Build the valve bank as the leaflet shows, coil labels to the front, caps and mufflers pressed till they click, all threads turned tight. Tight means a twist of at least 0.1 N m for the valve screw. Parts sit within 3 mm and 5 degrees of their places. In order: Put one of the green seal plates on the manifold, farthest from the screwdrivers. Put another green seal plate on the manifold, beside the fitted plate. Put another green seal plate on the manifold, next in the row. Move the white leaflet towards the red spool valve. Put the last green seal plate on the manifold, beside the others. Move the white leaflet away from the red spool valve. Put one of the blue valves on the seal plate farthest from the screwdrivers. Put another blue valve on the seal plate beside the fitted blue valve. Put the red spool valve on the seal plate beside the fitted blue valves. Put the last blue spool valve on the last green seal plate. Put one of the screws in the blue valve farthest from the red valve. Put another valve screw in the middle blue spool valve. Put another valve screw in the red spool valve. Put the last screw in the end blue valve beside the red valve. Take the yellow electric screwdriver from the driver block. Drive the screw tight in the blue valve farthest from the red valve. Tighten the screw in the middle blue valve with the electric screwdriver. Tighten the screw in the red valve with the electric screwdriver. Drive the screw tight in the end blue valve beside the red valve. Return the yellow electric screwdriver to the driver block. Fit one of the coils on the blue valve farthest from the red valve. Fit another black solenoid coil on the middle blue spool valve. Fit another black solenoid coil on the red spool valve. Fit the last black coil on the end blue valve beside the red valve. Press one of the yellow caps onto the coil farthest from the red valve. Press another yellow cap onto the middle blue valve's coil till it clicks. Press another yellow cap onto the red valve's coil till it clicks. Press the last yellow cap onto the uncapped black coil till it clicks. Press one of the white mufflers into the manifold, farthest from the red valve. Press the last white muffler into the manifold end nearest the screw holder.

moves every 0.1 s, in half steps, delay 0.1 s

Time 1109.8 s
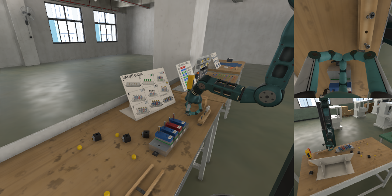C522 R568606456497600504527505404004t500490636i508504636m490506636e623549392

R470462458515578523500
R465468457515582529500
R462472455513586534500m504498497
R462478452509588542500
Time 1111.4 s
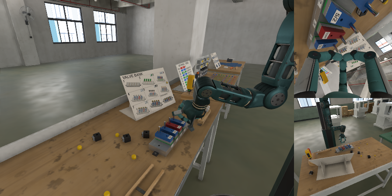C522 R537587419456557569447421531004t500490636i508504636m490506636e619549389

R464502453480544588500
R465506455480538588500
R468508457481530584500
R470510461483524578500
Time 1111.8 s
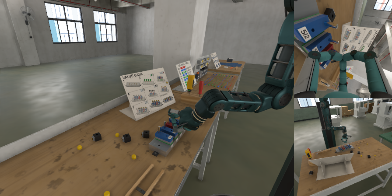C522 R529587410452538580516415550004t500490636i508504636m490506636e624549389

R473512467486516569500
R475514471486510559500
R484516479489506543500
R490518487492504528500
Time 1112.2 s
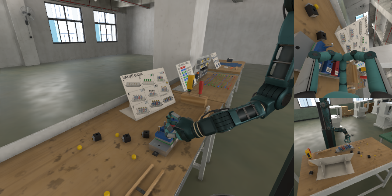C522 R523589403449521584561441552004t500490636i508504636m490506636e623549388

R495518493497500513500t500501500i497498498m503497498
R497518497i498499499m502498499
R500512500
Rm502498498
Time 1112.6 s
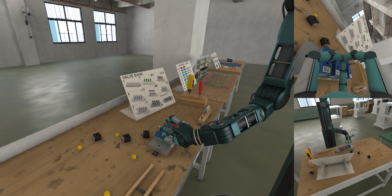C522 R522593400448517584569451553004t500489636i508504636m490506636e620549387

Rm502498498
hold
hold
hold
hold
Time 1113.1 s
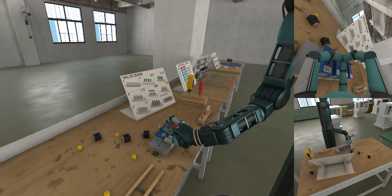C522 R522593401448517584569451553004t500489636i508504636m490506636e620549387

R500502500
R500508500
R500510500
R501510498
R501510498
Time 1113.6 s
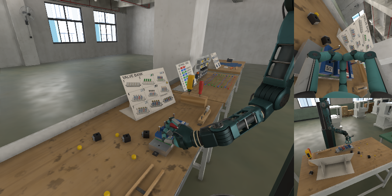C522 R522595401448517584569451553004t500489636i508504636m490506636e619549386

R498510499
R500512500
R502514501i496497497m502497498
R497500500500500500500t500502499i494496496m503497498
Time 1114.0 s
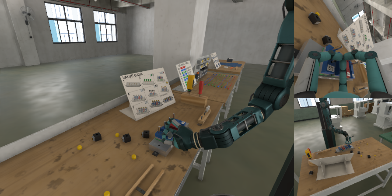C522 R522596400448517584569451553006t500490636i510506637m490506636e618549386

R500498500i493495495
Ri493495495
Ri496497497
Ri496497497
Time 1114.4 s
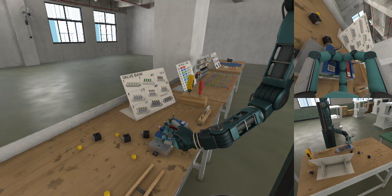C522 R522596400448517584569451553003t500490636i508505636m491505636e619549386

Ri496497497
Rt500501499i497497497m502498498
R500494500i497498497m501498498
R500486500m501498498
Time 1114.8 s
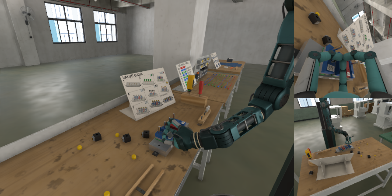C522 R522596400448517584569451553004t500490636i508505636m490505636e619549386

R502486501
Ri497498498
hold
hold
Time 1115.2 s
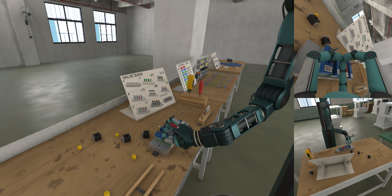C522 R522594400448517584569451553004t500490636i508505636m490506636e620549386

hold
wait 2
R498500499
R497504500501500498500
R497508500501500496500
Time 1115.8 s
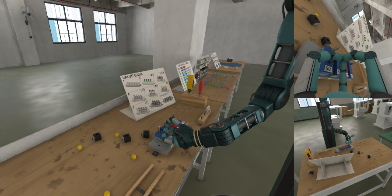C522 R522594400448517584569451553004t500490636i508505636m490506636e620549386

R497510500
R497510500
R500510500
R501510498
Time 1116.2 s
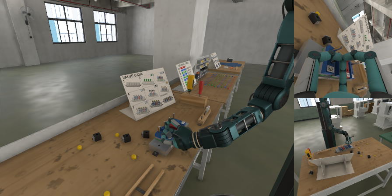C522 R521596400448517584568449553004t500490636i508505636m490506636e618549386

R501510498
R500510500
R500510500
R500510500
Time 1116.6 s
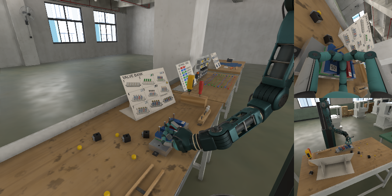C522 R522598400448517584568449553004t500490636i508505636m490506636e617549385

Ri497497497m501499499
hold
hold
hold
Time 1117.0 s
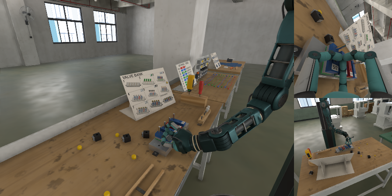C522 R522599400448517584568449553004t500490636i508505636m490506636e617549385

hold
Rt500501500i499498499m501499500
Rt500501500i499500500m501500500
Rt500499500i501500500m499500500
Rt500498500i502501500m498501500
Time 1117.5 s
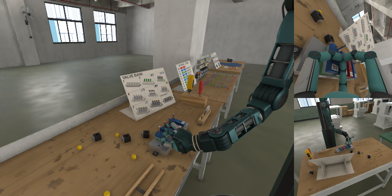C522 R522599400448517584568449553004t500490636i508505636m490506636e617549385

Rt500497500m497501500
Rt500497500i502501500m497502500
Rt500496500i505503500m496502500
Rt500496500
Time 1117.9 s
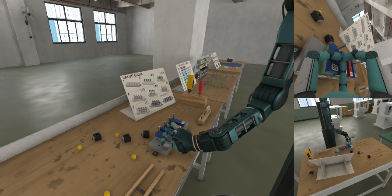C522 R522599400448517584568449553010t500487636i510506636m488507636e617549385

hold
hold
hold
hold
R504500495
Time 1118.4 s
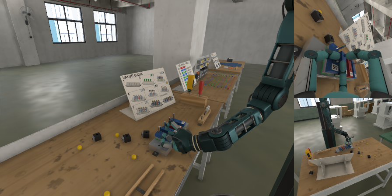C522 R522599400448517584568449553018t500483636i515508636m485509636e617549385

R510496485
R514492478
R514492475
R515492476
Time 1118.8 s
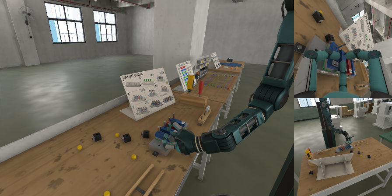C522 R524598397448517584568449553018t500483636i515508636m485509636e618549385

R516492475
R514494478
R511496483
R506496490
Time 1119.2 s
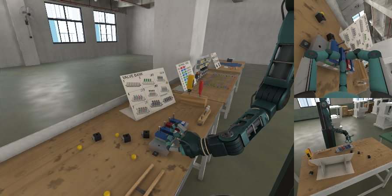C522 R527597392448517584568449553018t500483636i515508636m485509636e619549385

R502498494
hold
hold
R500482500
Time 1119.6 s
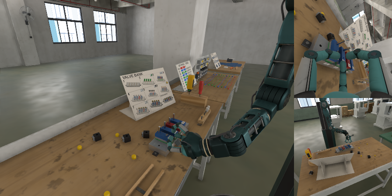C522 R528596391448517584568449553018t500483636i515508636m485509636e619549385

R500466500
R500460500
R502462501
R502476501
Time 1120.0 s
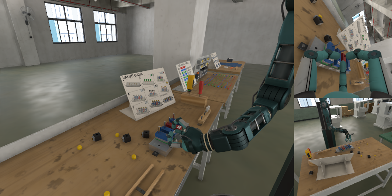C522 R528590391448518584568449553018t500483636i515508636m485509636e621549386

hold
hold
hold
Rt500497503i502501503m498501503
Rt500484512i515508512m486508512
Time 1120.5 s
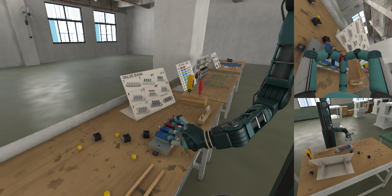C522 R528588391448517584568449553018t500483636i515508636m485509636e622549387

Rt500460518i536521518m465520518
Rt500448513i550529513m451528513
Rt500453503i543525503m457525503
Rt500472498m474515498
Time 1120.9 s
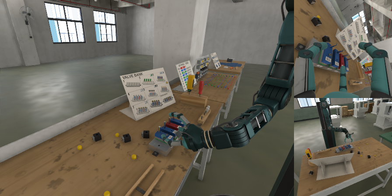C522 R528588391448517584568449553113t500436655i557533656m444532655e622549387

Rt500487498
hold
hold
R502492507497500500500t500511500i495497500m505497500
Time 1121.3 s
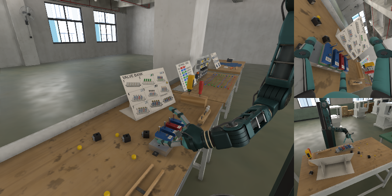C522 R528588391448517584568449553148t500416653i572542652m427542653e622549387

R503484515493502499500t500513500i490494500m510494500
R510482532486502498500t500511499i490494500m509495499
R515484544479504500500t500507499i490494500m509495499
R517486551473504501500t500505500i490494500m509495500
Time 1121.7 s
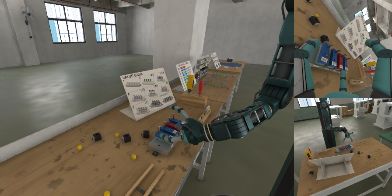C522 R529585395449524583568453556127t500429653i562536653m437536653e625549389

R517488551473504501500t500504500i490494500m510494500
R517490551474504499500t500505500i490494500m511494500
R517492548474506499500t500506500i490494500m510494500
R516494546474506499500t500508500i490494500m510494500
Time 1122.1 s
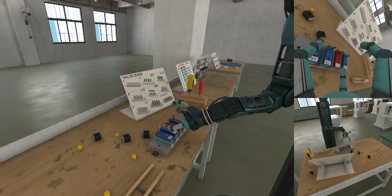C522 R533583406452541578570465562104t500436653i550529653m449529652e635549392

R518496544477506499500t500508500i490494500m510494500
R519498542479506497500t500509500i490494500m510494500
R520498541479508497500t500509500i490494500m510494500
R519498540479508497500t500508500i489494500m510494500
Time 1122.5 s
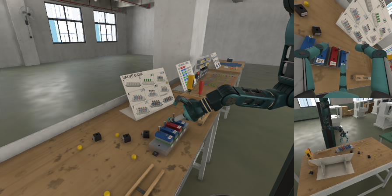C522 R537583416456555571573475564078t500446653i538522653m461523653e640548391

R522498539479508497500t500511500i489494500m511494500
R523500541476508498500t500512500i489494500m511494500
R527500542474510496500t500512500i489494500m511494500
R529500543474512496500t500513500i489494500m511494500
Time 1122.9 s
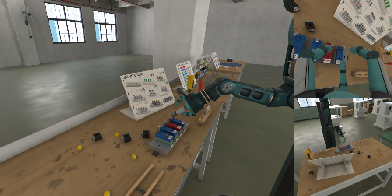C522 R542583424461568563576485563050t500460653i525514653m474515653e642548386

R532502543474512496500t500513500i495497500m506496500
R535504543473512495500t500513500i496498500m505497500
R537502540474512494500t500507499i498499499m502499499
R538504538474514494500t500503498i493496497m507496497
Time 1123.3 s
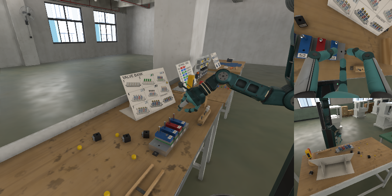C522 R549584433468580551581495558026t500476653i517510653m482510653e639548382

R540506537474514494500t500502500i499499500m502499500
R541506535475514492500t500501500i499500500m501500500
R544506532477514491500t500504499i497498498m503498498
R545508530477516491500t500501500i501501500m499500500
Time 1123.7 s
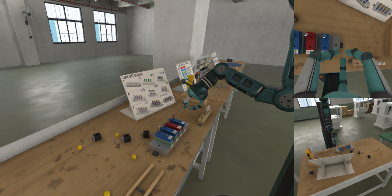C522 R558585440477590537587502550020t500478652i514508652m485509652e633549382

R543510529477516491500i500500501m500500501
R545512528477516491500t500502499i497498499m503498499
R546512526478516492500t500504499i495497498m506497498
R546514523479516490500t500500501i503501501m498501501
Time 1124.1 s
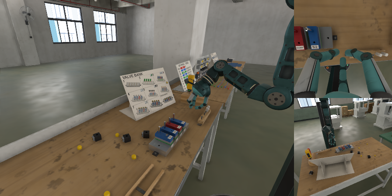C522 R569588446486596522592504539015t500481651i512507651m487507651e628549386

R546516523479516490500t500499501i502501501m499501501
R544520522481518489500t500500501i505503502m495503502
R541524522481516489500
R537530518483514489500
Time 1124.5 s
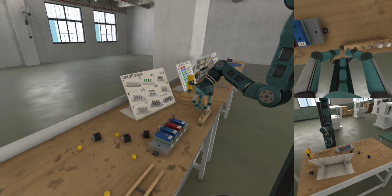C522 R579592450495600508596503527018t500481652i514508652m486508652e625549391

R531536516488512492500
R521534510494508495500
R509528502497504497500
R501518498
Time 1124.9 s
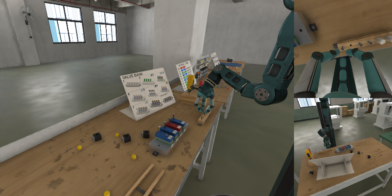C522 R584599453500600500598500520020t500482652i516509652m484509652e624549394

R500510500
hold
R500502500
hold
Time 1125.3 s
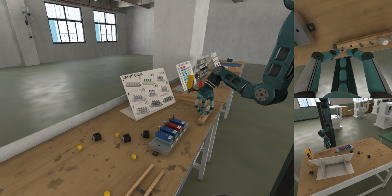C522 R585601453500600500598500519020t500482652i516509652m484509652e624549394

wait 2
R498510499
R498520499
R500524500
R500524500
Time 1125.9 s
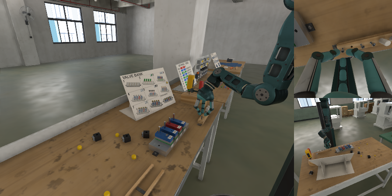C522 R584603453500600500598500519020t500482652i516509652m484509652e624549394

R500520500
R500516500
hold
hold
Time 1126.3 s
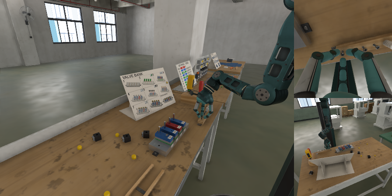C522 R584607453500600500598500519020t500482652i516509652m484509652e624549394

hold
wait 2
Rt500505500i496498500m504498500
hold
Rt500505500i495497500m504497500
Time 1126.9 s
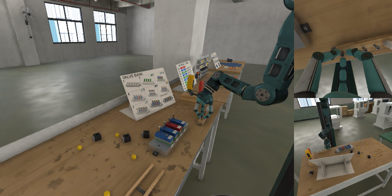C522 R584608453500600500598500519016t500485652i514508653m486508653e624549394

Rt500505500i495497500m504497500
Rt500504500i495497500m504497500
Rt500501500i499499500m501499500
Rt500503498i495497497m505497497
Rt500506496i491495494m509495494
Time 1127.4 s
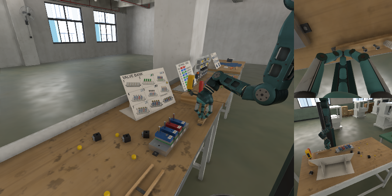C522 R584607453500600500598500519008t500489653i511506654m489507653e624549394

Rt500508495i488493492m511493492
Ri489494493m511494494
hold
Rt500507497i490494494
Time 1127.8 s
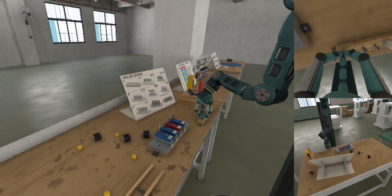C522 R584608453500600500598500519006t500490651i509505652m490506652e624549394

hold
hold
R500478500
R498454499500498500500
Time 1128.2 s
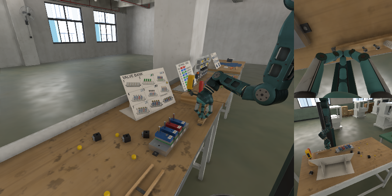C522 R584608453500600500598500519006t500490652i509505652m489506652e624549394

R485430487500492500500
R467418474500484500500
R443428456500474500500
R426448442498466499500
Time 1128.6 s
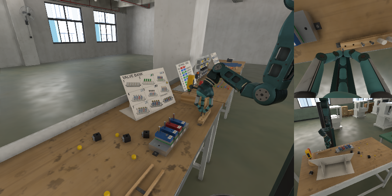C522 R581594450500600501597500525006t500490652i509505652m489506652e623549395

R418466433497462500500
R412476430497460500500
R411482429499462502500
R411488429499462502500
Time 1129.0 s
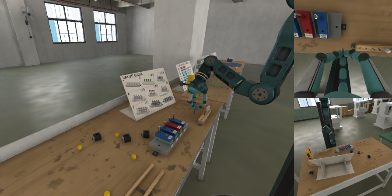C522 R564585436501600501586499551006t500490652i509505652m489506652e619549397

R411496429499464502500i490495495m511493493
R411500429499466502500
R411506429499470502500
R414514432499472502500
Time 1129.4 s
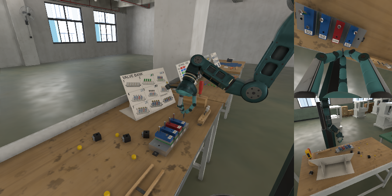C522 R545583421501600501570499572006t500490652i510506652m490506652e609547400

R435526450499480502500
R458532469499488502500
R480528486
R495520496
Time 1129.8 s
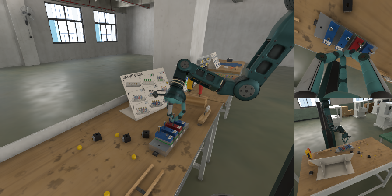C522 R531588410501600501558499582006t500490652i510506652m490506652e600545399

hold
R502504501
hold
hold
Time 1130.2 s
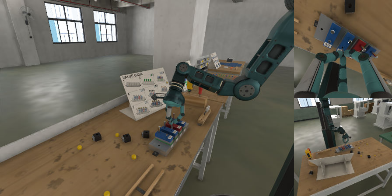C522 R530591409500600500558500582006t500490652i510506652m490506652e600545399

Ri489494494
hold
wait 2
R498502499503500503500
R498504499505500504500
